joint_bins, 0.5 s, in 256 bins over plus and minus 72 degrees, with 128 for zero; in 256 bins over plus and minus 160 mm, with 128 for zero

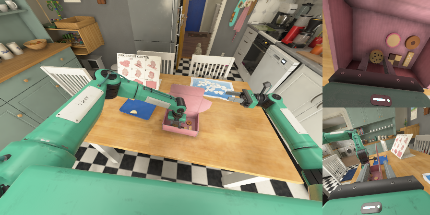R joints 33 50 -24 76 143 -78 99, 632 -333 265, 13 99 0, 99 -13 -6, 45. L joints 85 6 -117 84 88 -62 73, 548 -48 33, 0 0 -100, -12 -99 0, 41. Torso joints 659. Base. Head 6 49. Camera 134 6 687, 65 7 -75, 11 -99 0

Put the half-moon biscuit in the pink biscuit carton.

128 128 128 128 128 128 128 104 125 127 127 125 127 129 127 119 128 128 128 128 128 128
